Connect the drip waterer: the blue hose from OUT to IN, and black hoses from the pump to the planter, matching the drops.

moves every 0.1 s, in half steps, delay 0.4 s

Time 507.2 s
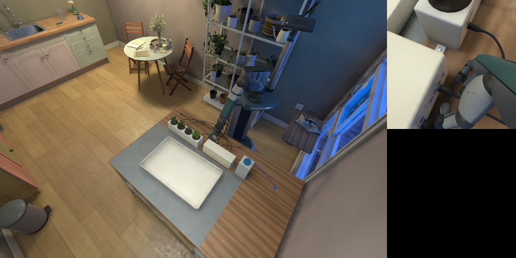C551 R551823467514573433436558551027t516518607i516577607m507544570e596691516

R544486480503464511500
R548494473503464511500
R547498469503464511500
R549500469503464511500
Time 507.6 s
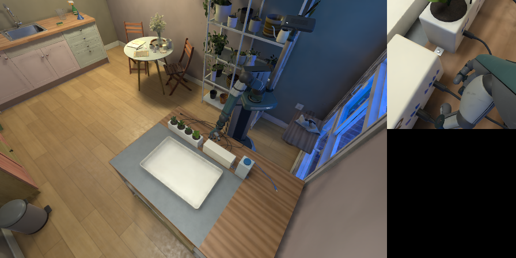C551 R555816471517575436429555545027t516518606i516576607m507543574e600684520

R548498467504464513500
R547498467504464513500
R549500469504464513500
R548500467504464513500
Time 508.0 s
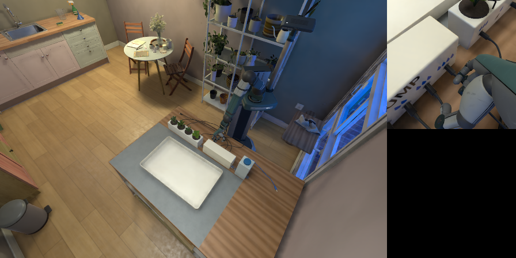C551 R565814466526579444415546525027t516518606i516576607m507543574e604682518

R548498467504464513500
R549498469504464513500
R549498469502464514500
R549498469502464514500
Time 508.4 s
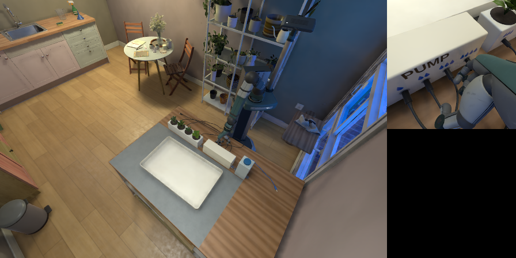C551 R575814460532583454407537502027t516518606i516576607m507543574e609681514

R549498469502466514500
R551500468502466514500
R551500468502464514500
R551498468502464514500
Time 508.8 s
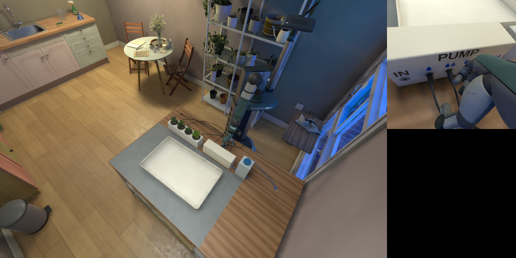C551 R584814454534587466407528478027t516518606i516576607m507543574e613681511

R550498470502466514500
R550498470500466515500
R549500469501464516500
R551500468501464516500
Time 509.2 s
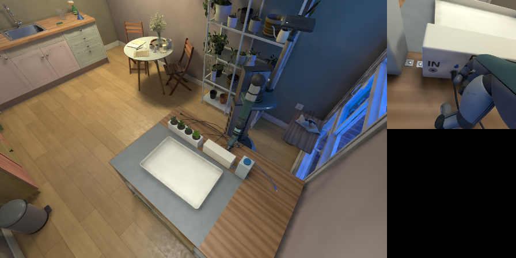C551 R594814448532592476413519454027t516518606i516576607m507543574e618681507

R552500470500466515500
R552498472498466515500
R552498472499466517500
R552500470499466517500
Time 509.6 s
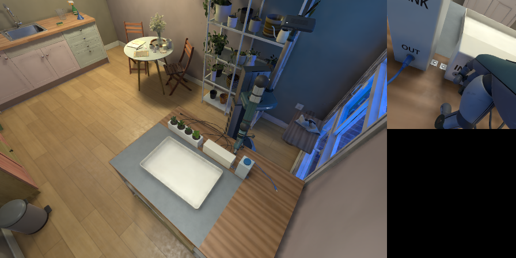C551 R604814442526595485426510433027t516518606i516576607m507543574e624682504

R552500470499466517500
R553500469499466517500
R554500471499466517500
R554500471497466518500
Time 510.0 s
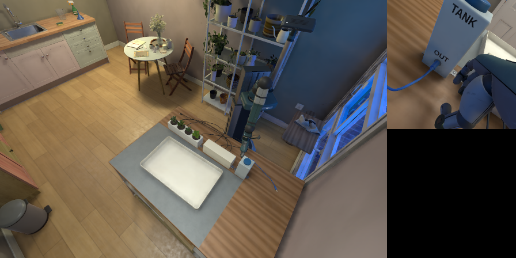C551 R614814436517598491445502416027t516518606i516576607m507543574e629682502

R554500471497466518500
R554500471497468518500
R554500471497468518500
R552498472495468518500
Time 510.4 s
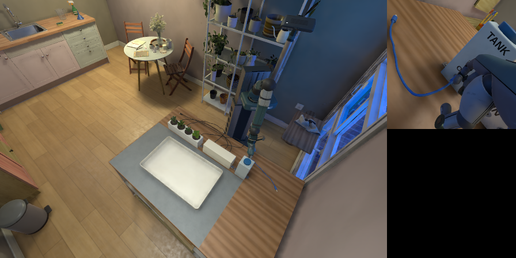C551 R625814430506600493468496405027t516518606i516576607m507543574e635684499

R555500473496466520500
R554502471496466520500
R551502468494468521500
R545504461494470521500
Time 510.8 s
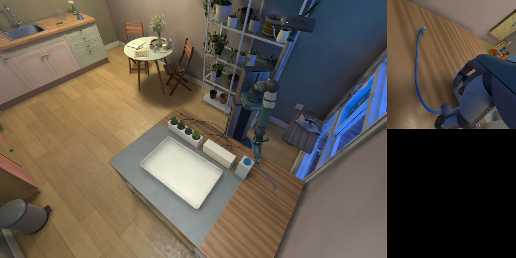C551 R635814424495599492493491401027t516518606i516576607m507543574e641685496

R540506452494470521500
R536510445492470523500
R531512443492472523500
R528512441490472524500
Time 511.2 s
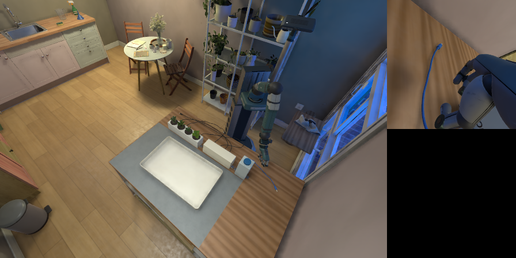C551 R645814417482597485520489403027t516518606i516576607m507543574e647688494

R528512441490472524500
R530512441490472524500
R530512441491472526500
R528512441491474526500
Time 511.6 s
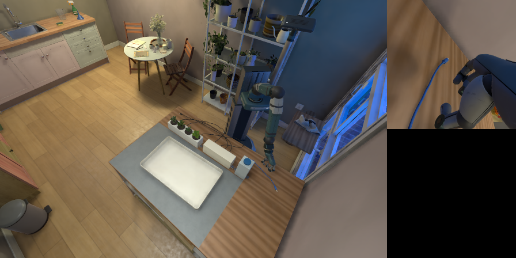C551 R652816406471592475542489410027t516518606i516576607m507543574e651694489

R527512444490476524500
R524510455491480519500
R517508468494486514500
R507504483496492507500
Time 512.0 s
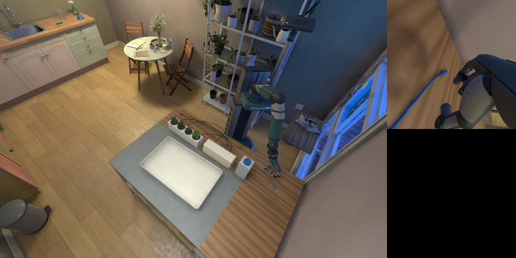C551 R658819393460584462562494422027t516518606i516576607m507543574e654703485

R503500495
hold
hold
R505514490
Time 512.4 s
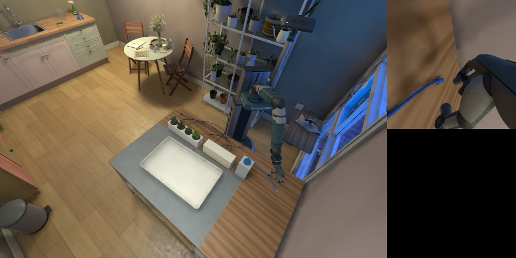C551 R662820382455575452573500432027t516518606i516576607m507543574e657711481

R510528478501500498500
R513536475
R513536479
R507532489
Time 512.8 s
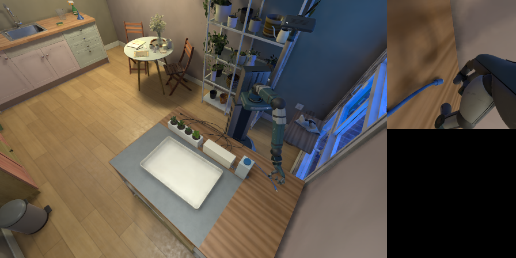C551 R663820381455574451574500433027t516518606i516576607m507543574e657711481

R501528496502500499500
R488520495502504499500
R475512493501506498500
R464504492501508498500
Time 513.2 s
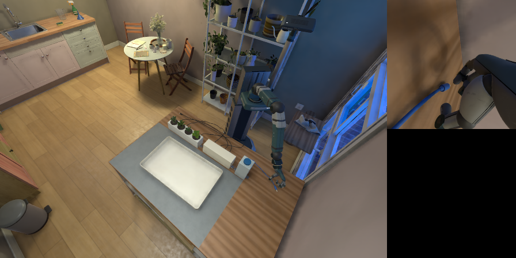C551 R665827377456575451574500433027t516518606i516576607m507543574e658720479

R457502490501508498500
R455500489503510497500
R453500489503510497500
R448498495505512494500
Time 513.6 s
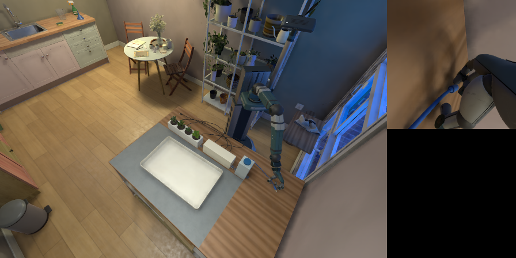C551 R662832376455576453572500431027t516518606i516576607m507543574e657725478

R444498502505514494500
R445498506505514494500
R448500509505512494500
R452500514505512494500
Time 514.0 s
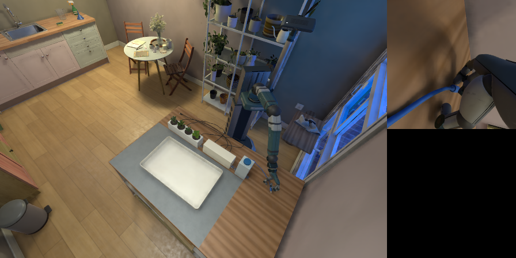C551 R653832373454578458567500426027t516518606i516576607m507543574e653726477

R457500517503512495500
R463500515503510495500
R470500511503508497500
R483500507
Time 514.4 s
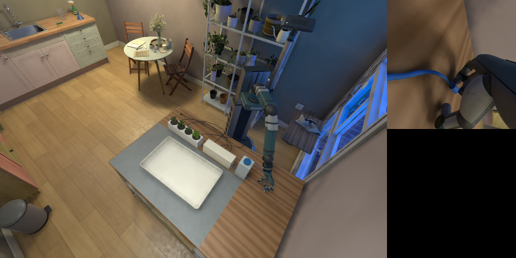C551 R642832375453581465560500420027t516518606i516576607m507543574e648725477

R492500502
hold
hold
Rt501506500i501494500
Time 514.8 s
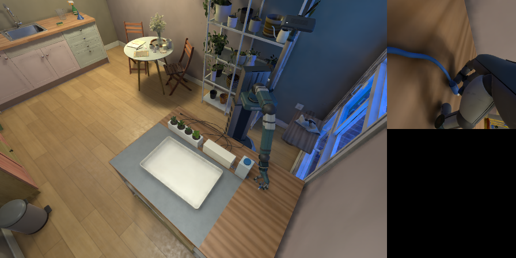C551 R634832378454584470554500416027t516518606i516576607m507543574e644723478

R501500498501502498500t501508500i500497500
Rt501507499i501494498m500500498
R503502497501502498500t501511497i502489496m500500497
R503502497t501505500i501496500m500500501
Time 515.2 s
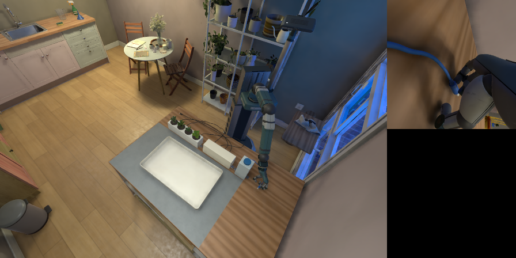C551 R633832378454584471553500415027t516518606i516576607m507543574e643723478

R501502498501502498500i500497502
R501502498t500497502i499500503
Rt500499501
Rt500500499i501497499m500501499
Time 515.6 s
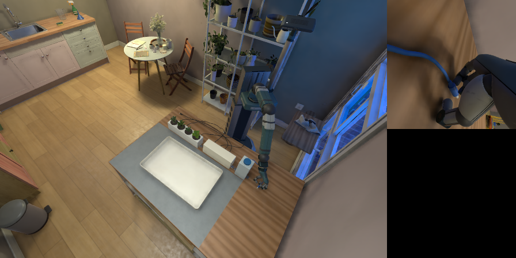C551 R634833378455585472552500415015t517526605i517569606m507543572e644724478

Rt500506497i501492497m500500497
R500502500t501510496i502489495
Rt500500501i499502501m500500501
Rt500496502i499506503
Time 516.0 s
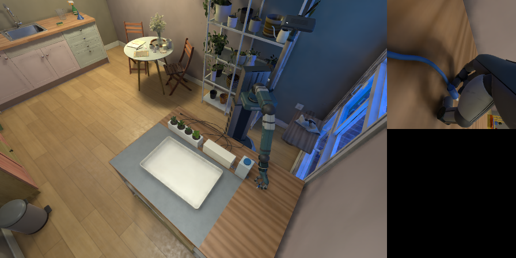C551 R634833377455585473552500414011t517528606i517565608m507543575e644724477

Rt500495503i499507503
Rt500497501i499505502
hold
hold
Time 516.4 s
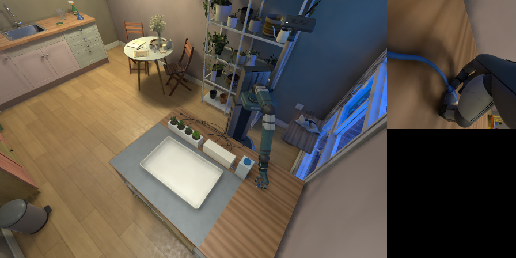C551 R634833377455585473552500414003t518533604i519559605m507543572e644724477

hold
R504504499
R506504500502500499500
Rt500501500
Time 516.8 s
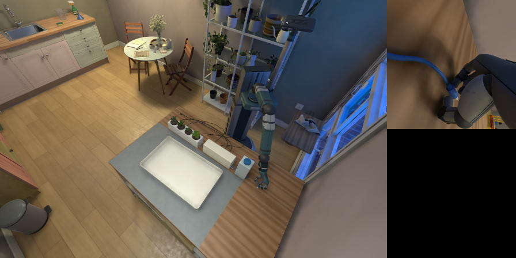C551 R634833377455585473552500414010t518529606i517565608m507544574e644724477

Ri500501501
R500504500500500500500i500500501
hold
R501504502t500504500i500496501
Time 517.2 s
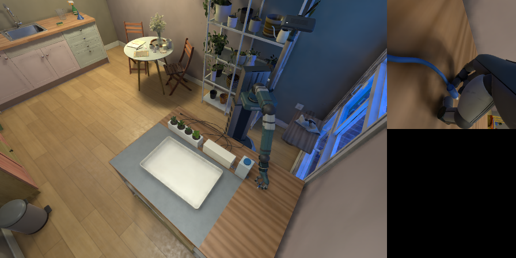C551 R635833377456586473552500414011t518529606i517566608m507544574e644724477

R501504502i501495500
Ri501494500
Rt500502500i501494499
Ri501495500
Rt500499500i500499500
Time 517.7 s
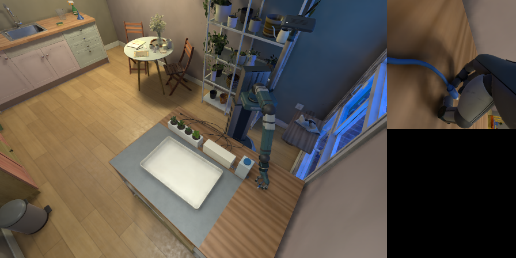C551 R635833377456586473551499414009t518530606i517565608m507543574e644724477

Rt500499499i500498499m500500499
Rt500500499m500500497
Rt500502499i500497499
Rm500500497
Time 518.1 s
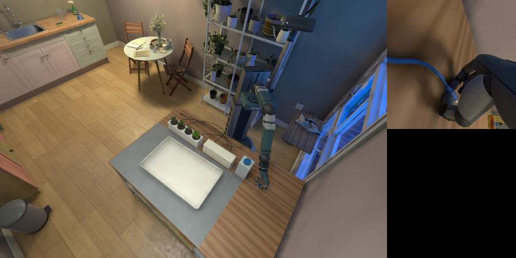C551 R635833377456586473552499414003t518533607i518560608m507543574e644724477

Rm500500497
Rm500500497
Ri500497499m500500497
Rt501503499i501496499m500500497
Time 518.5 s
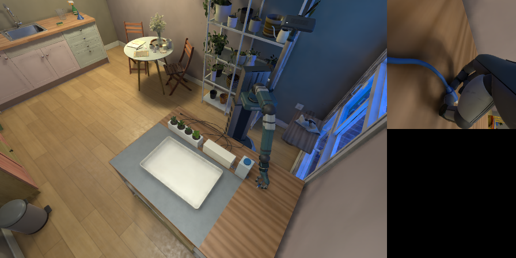C551 R635833377456586473552499414003t517533606i518559607m507544572e644724477

Rt501505498i501494498
Rt501508496i502492496m500500497
hold
Ri501491496m500501498
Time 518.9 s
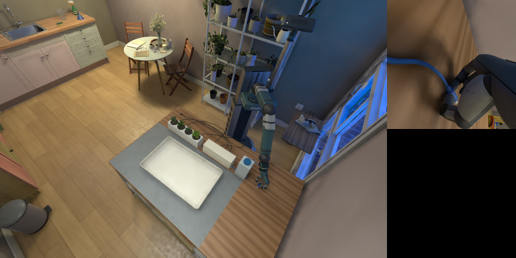C551 R635833377456586473552500414003t518533606i518559607m507544568e644724477

Ri501491496m500501498
hold
Rt501509496i502490495
R498496501t501510495i502489494
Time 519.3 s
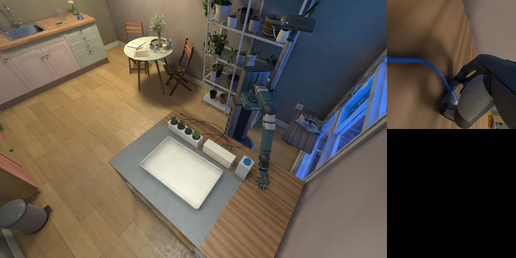C551 R635833377456586473551499414002t518534605i519559608m507544565e644724477

R499486502t501511495
R505470509501498502500t500509496i502490495
R514458519503494503500t500506498i501493497m500501499
R527450536504490505500t500504498i501494497
R536446552506486507500
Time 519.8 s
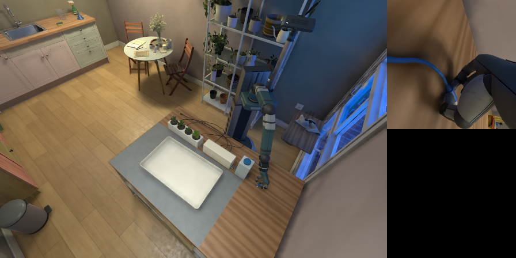C551 R635832377456586473552500414002t518534606i518558608m507545563e644724477

R530446566509486510500t500505498
R518446574512486511500t500506497i501493496
R499448582514486512500t501507497i502491495
R486448586516488512500t501509496
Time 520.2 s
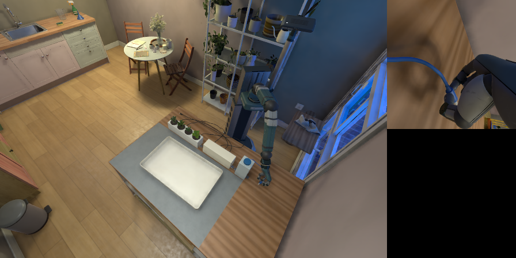C551 R638824382455585473555502416003t518534606i518558608m507545563e646714480

R476450587518490511500i502489494
R472450588518490511500t500511495i502488493
R470454586517490509500
R465460584516492510500
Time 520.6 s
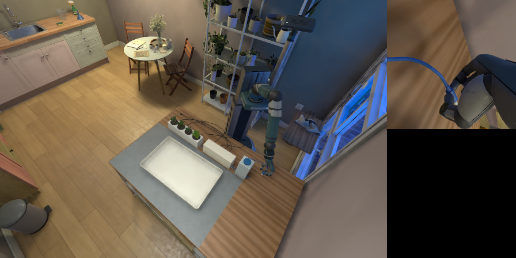C551 R642813397451583474563513423003t518534606i518558608m507546562e648696488

R452474577516492512500
R440492570514492512500
R425510562512492513500
R417522556512494513500t500509496i502490494
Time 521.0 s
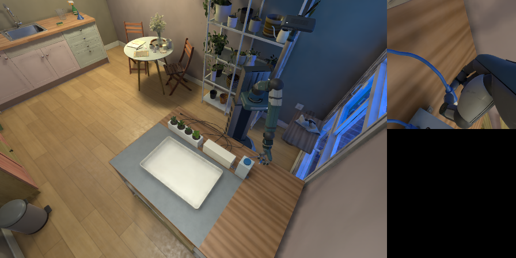C551 R637803416446582479567526431003t518534606i518558608m507546562e646681499

R412526556512494513500t500508496i502491494
R412528554510494512500t500507497i502492495
R417534544509496510500t500506498i502493496
R424546531509498508500t500504498i501494496
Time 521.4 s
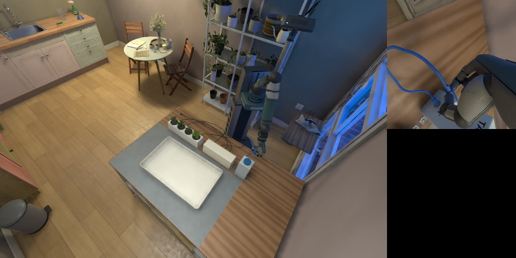C551 R626800431440578483568538438003t518534606i518558608m507546562e642675507

R434562511506502505500
R448570495503504503500
R462562486501504502500t500506498i501493496
R476548489t500507497i502492496
